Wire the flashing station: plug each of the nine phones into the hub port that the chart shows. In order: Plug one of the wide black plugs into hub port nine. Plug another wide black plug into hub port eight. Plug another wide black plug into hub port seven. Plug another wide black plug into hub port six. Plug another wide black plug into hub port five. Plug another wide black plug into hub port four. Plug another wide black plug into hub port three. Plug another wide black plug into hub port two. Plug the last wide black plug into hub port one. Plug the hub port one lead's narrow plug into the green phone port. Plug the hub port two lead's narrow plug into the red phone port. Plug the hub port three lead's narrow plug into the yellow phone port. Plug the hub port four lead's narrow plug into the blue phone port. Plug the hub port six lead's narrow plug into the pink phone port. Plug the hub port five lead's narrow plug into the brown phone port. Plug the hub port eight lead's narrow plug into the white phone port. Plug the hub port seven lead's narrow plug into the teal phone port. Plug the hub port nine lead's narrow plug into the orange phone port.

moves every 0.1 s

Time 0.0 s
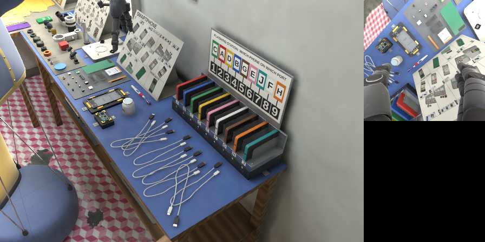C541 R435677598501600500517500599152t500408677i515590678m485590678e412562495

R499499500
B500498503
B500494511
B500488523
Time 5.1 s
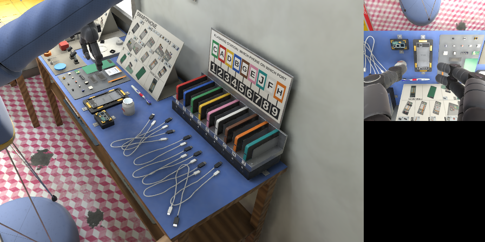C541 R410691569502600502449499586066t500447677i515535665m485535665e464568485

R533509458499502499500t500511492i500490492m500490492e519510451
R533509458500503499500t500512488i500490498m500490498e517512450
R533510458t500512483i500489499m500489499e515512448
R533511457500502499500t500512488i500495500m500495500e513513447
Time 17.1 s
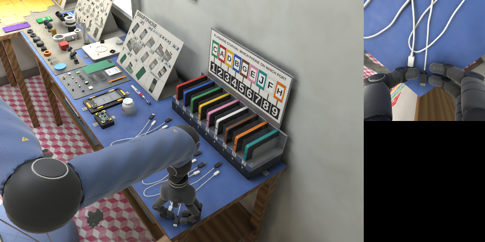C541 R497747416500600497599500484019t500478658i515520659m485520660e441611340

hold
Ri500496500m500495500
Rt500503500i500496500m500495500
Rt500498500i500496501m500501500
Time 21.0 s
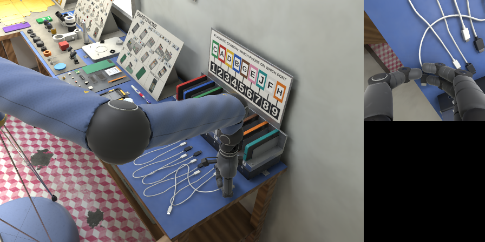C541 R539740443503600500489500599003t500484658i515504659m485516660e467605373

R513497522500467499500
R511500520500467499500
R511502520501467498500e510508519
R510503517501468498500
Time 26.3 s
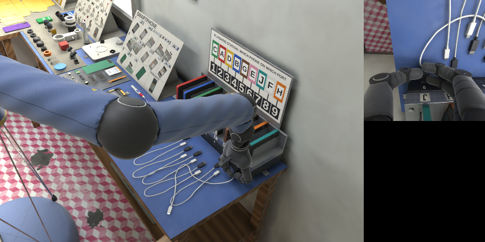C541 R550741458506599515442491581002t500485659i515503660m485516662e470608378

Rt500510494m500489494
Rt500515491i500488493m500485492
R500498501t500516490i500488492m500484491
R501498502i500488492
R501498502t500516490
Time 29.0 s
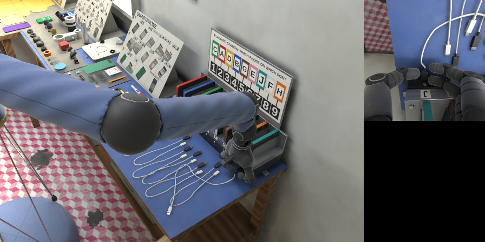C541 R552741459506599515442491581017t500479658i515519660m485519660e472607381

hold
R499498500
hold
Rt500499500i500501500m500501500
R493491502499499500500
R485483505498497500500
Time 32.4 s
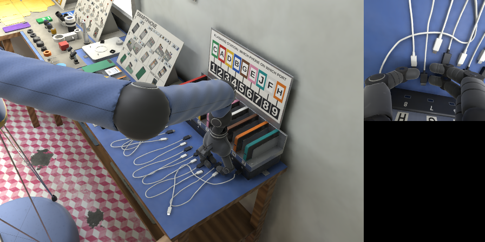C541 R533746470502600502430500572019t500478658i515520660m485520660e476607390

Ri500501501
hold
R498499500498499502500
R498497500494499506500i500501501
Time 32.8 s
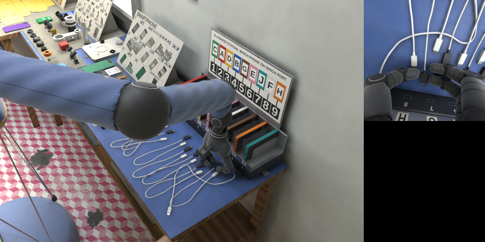C541 R533746470501600501430500571019t500478658i515520660m485520660e476607391

R499496501491499508500
R499496503494499506500
hold
Ri500500499
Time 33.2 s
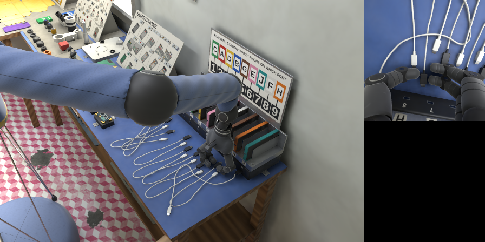C541 R533746470493600494429499571020t500478658i515521661m485520660e480607400

hold
R499498500
Rt500502500i500498500m500498500
Rt500505500i500495500m500495500
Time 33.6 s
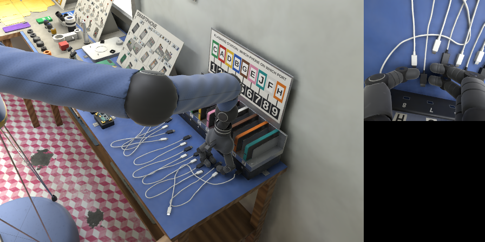C541 R533746470493600494429499571019t500479658i515521660m485520660e480607401

hold
Rt500504500i500495500m500495500
Rt500503500i500495500m500495500
Rt500498500i500495500m500500501
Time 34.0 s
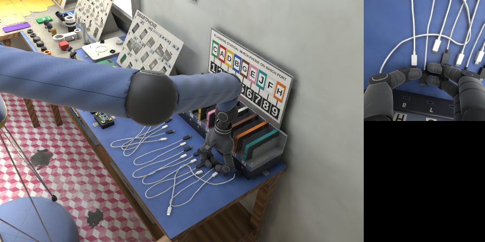C541 R533745470493600494429499571009t500483659i515515660m485515660e480607401

Ri500495500m500501500
Ri500495500
Ri500495500
Rt500503499i500499499m500497499
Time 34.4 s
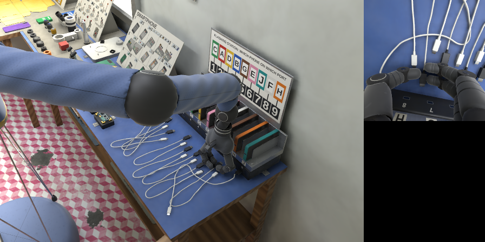C541 R533746470493600494429499571009t500481658i515509660m485516660e480607401

Rt500503500i500499500m500498500
Rt500506500i500499500m500495500
Rt500501499i500499500m500499499
Rt500504497i500497498m500496497
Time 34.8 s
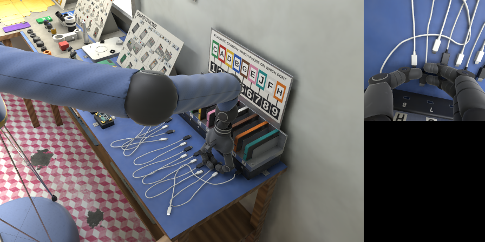C541 R533745470493600494429499571005t500484659i515508660m485515661e480607401

Rt500507495i500495497m500494496
Ri500495497m500493496
Rt500508496i500496498m500492496
Rm500491496
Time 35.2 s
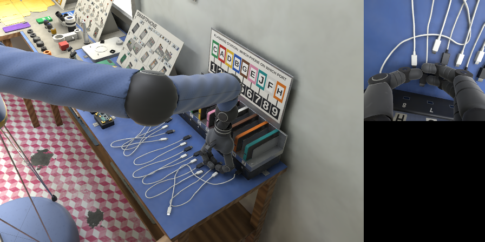C541 R533746470493600494429499571002t500484658i515502657m485515660e480607401

Rt500508496i500498500
Rm500490496
Rt500508496
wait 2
R495494504500503500500
R491490508500507500500e501497502
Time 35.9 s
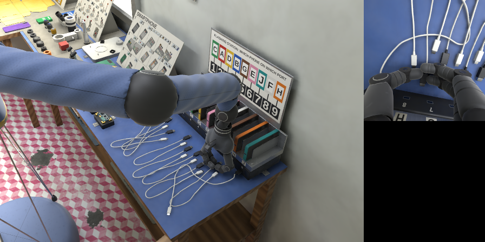C541 R532745471493600494430499572001t500485659i515501657m485516661e480607400

R487491513499511500500t500508496i500498500m500488495
R486495516499513500500
R488503513500511500500
R491506508500507500500
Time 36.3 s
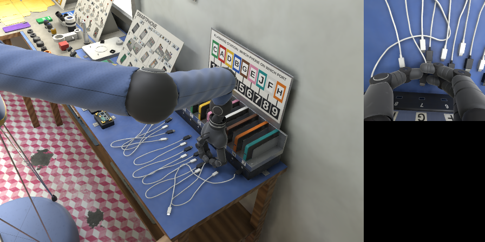C541 R528743476492600494442500581000t500485659i515500657m485516662e480606402

R495505503500503500500t500509494m500488494
hold
hold
Rt500508495m500490495
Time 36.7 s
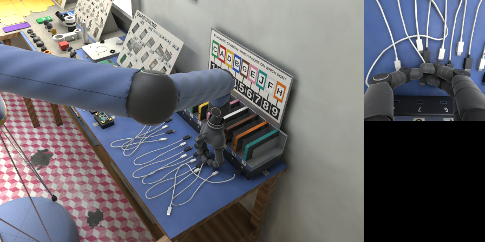C541 R526745477492600495445500584000t500485659i515500657m485515661e480607402

Rt500503498m500495498
Rt500499500i500501500m500501500
Rt500498500i500502500m500502500
Rt500497500i500504500m500504500
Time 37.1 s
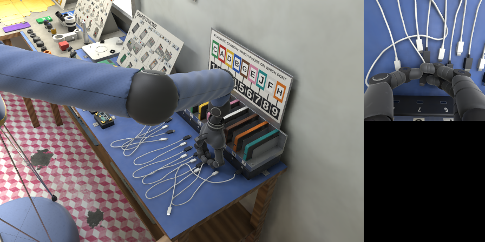C541 R526745477492600495445500584001t500484659i515500657m485516661e480607402

Rt500495500i500505500m500505500
Rt500490500i500517502m500509500
Rt500494499i500518502m500506499
Ri500515502m500502499
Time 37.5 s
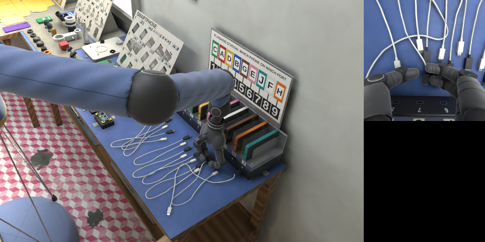C541 R526745477492600495445500584020t500476659i515514658m485524661e480607402

Rm500499499
Ri500503501
Rm500499500
Ri500501501
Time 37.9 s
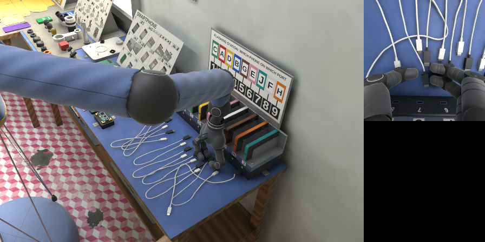C541 R526745477492600495445500584024t500476658i515521660m485523660e480607402

hold
Rt500501500
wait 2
R498487500501500499500i500499500m500499500
R498477500502500497500t500503499i500497499m500497499
R498477500505500493500t500501500i500499500m500499500
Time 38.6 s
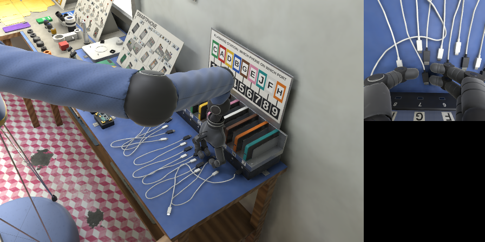C541 R526741477494600496445500584022t500477658i515521660m485522660e479606398

R498486499507500489500t500504499i500497499m500497499
R498493499505500491500t500500501i500501500m500499500
hold
hold
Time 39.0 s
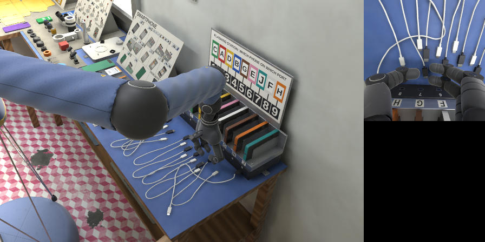C541 R526737477504600503445500583019t500479658i515520660m485520660e475605389

R499499501m500501500
hold
hold
R498498499
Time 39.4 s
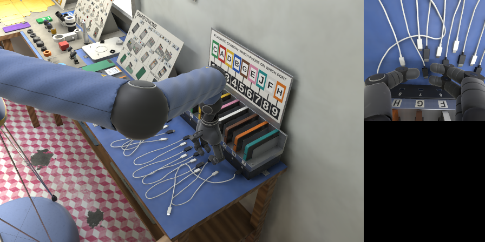C541 R526738477504600503445500584020t500478659i515521660m485521660e475605389

R498498499
hold
R499498500
hold
hold
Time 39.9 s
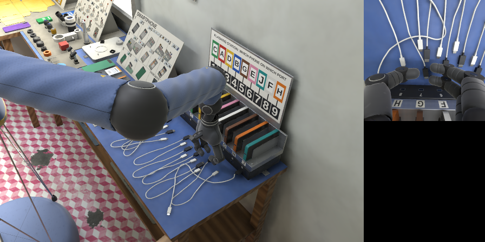C541 R526738477504600503445500583020t500478659i515521660m485521660e475605388

R499506503500493501500e504499509
R500515505499488501500e507502516
R500517504499491501500
R499514501
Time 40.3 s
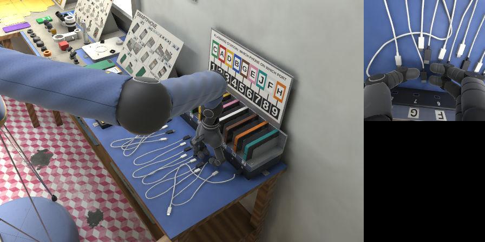C541 R527744478502600502436500576020t500478659i515521660m485521660e477606393

R499508500
R498504499
hold
R499499500
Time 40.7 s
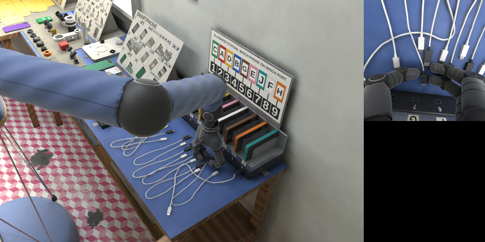C541 R526746478502600502436500577020t500478659i515521660m485521660e477607393

hold
hold
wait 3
R499499501
hold
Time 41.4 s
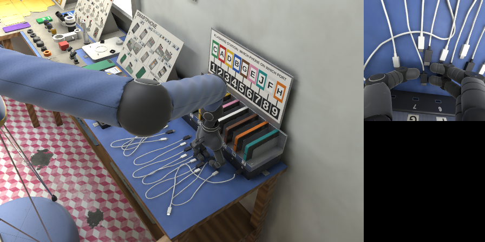C541 R527746478502600502436500577020t500478659i515521660m485521660e477607393

hold
hold
Rt500505500i500495500m500495500
hold
Rt500505500
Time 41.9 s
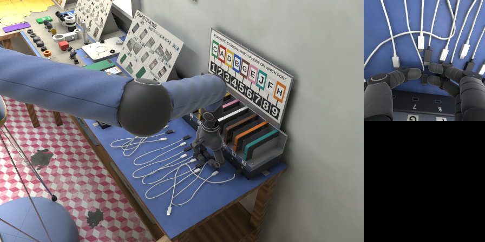C541 R527746478502600502436500577012t500482659i515517660m485517660e477607393

Rt500503500i500495500m500495500
Rt500498500i500495500m500500501
R499498500t500499499i500501500m500499500
Rt500502498i500500499m500498498
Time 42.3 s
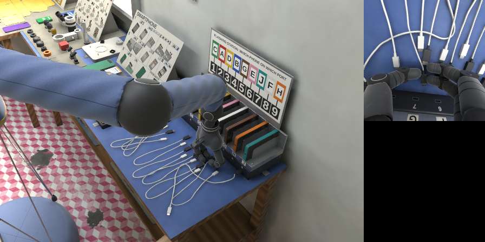C541 R527746478502600502436500577011t500482659i515515660m485516660e477607393

Ri500500499
Rt500504499i500498499m500497499
hold
Rt500504498i500497499m500497499
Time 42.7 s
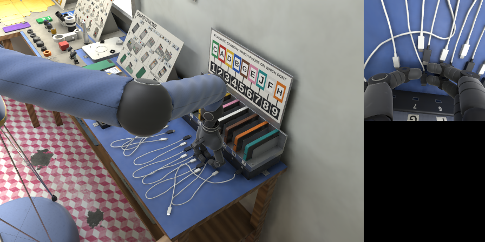C541 R527746478502600502436500577009t500483659i515514659m485516660e477607393

Rt500504498i500497499m500496499
Rt500505497i500497499m500495498
Rt500506497m500494498
Ri500498499
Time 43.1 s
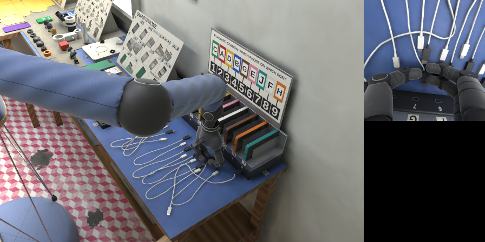C541 R527746478502600502436500577007t500484658i515512659m485515660e477607393

R499495499i500499500
R502484495t500504498i500500501m500496499
R508476488500498499500t500503498i500500501
R517480476499495498500m500495498
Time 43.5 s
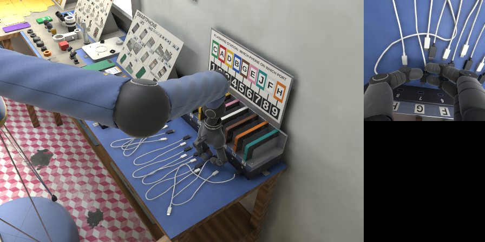C541 R529740475503600502434500575006t500485658i515512659m485516661e476605390

R523491469499493497500i500499499m500494497e495497490
R520503474499495498500t500503498
R512508484t500504498i500498499m500493497
R505505493t500505497m500494497
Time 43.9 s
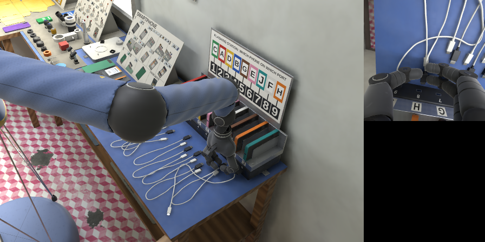C541 R537742465505600502430502571006t500485658i515511659m485515661e474605387

Rt500504499i500499500m500495498
hold
Rt500504498
R496498498m500494498
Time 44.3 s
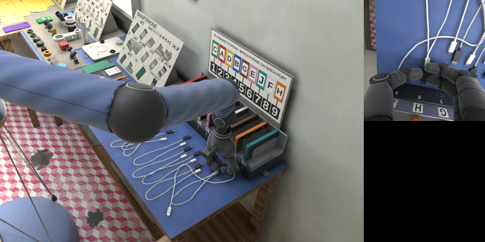C541 R537741465505600501430503571005t500485659i515510659m485516661e474605386

R491500490501499501500
R486503484
R487507485502500501500
R491508491
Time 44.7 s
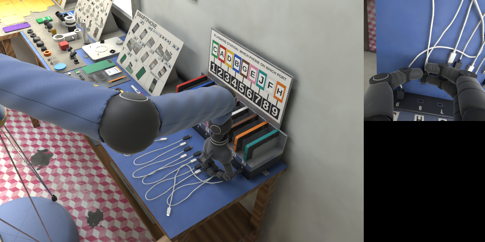C541 R533744459504600504430500571005t500485659i515510659m485515661e471606380

Rt500504498i500499500
Rt500506497i500498499m500493497
Rt500507497
Rt500508496i500498499m500492497
